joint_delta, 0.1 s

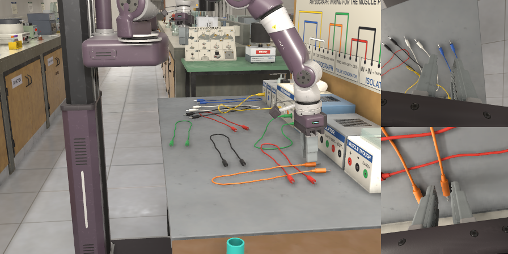R joints 28 72 14 61 7 28 -36, 514 -416 814, 10 2 -99, -3 100 1, 23. L joints 60 19 24 102 6 46 -90, 241 469 1048, -1 -19 -98, 42 89 -17, 24. Torso joints 799. Base. Camera 93 -1497 1217, 8 96 -28, 100 -9 -1

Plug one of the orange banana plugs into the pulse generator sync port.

R500529500479506488499500 B500500500
